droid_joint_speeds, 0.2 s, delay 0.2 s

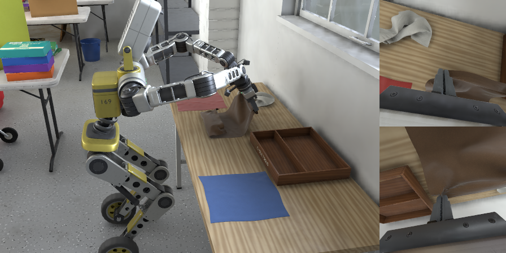R joints 109 22 -109 78 -94 66 -122, 611 -104 124, 47 0 -88, 0 100 0, 2. L joints 109 18 -109 76 86 -66 60, 611 82 124, 48 0 -88, 0 -100 0, 2. Torso joints 221. Base. Camera 51 -1626 866, 14 87 -47, 99 -16 0

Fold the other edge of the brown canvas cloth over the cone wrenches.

[0.35, 0.26, 0.07, 0.68, 0.01, 0.20, 0.37, 0.99, 0.34, 0.24, 0.07, 0.65, 0.01, -0.19, 0.36, 1.00, 0.003, 0.000, 0.000, 0.00]
